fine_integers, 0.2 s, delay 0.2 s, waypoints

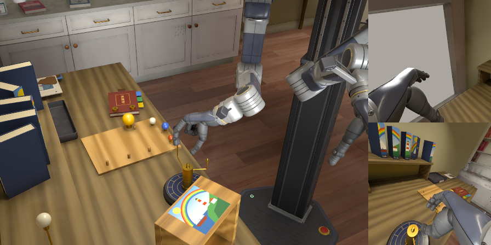R 471 -214 160, 40 -15 -90, 3 -98 18, 41, tips 15 18 124, 24 74 125, 7 75 125, -10 41 64, -22 40 57. L 582 243 388, 52 -5 -85, -58 -76 -31, 96, tips 15 12 123, 21 -106 124, 4 -106 125, -13 -107 122, -28 -104 102. Base. Camera 1170 270 847, -67 -47 -58, -58 82 1
47100,-21403,15963,29048,1036,6100,4111,1451,1842,12447,2394,7418,12502,652,7489,12522,-975,4063,6391,-2182,4000,5711,58183,24311,38792,-27016,10253,-7864,9600,1503,1203,12307,2111,-10569,12422,396,-10623,12529,-1255,-10690,12155,-2815,-10438,10221,0,0,0

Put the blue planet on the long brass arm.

43631,-25633,16651,28751,3926,5374,4025,1461,1828,12449,2390,7380,12497,665,7506,12519,-975,4041,6555,-2154,3994,5802,58177,24262,38819,-27131,10169,-7705,9600,1502,1203,12307,2111,-10569,12422,396,-10623,12529,-1256,-10690,12155,-2815,-10438,10222,47,-13,5
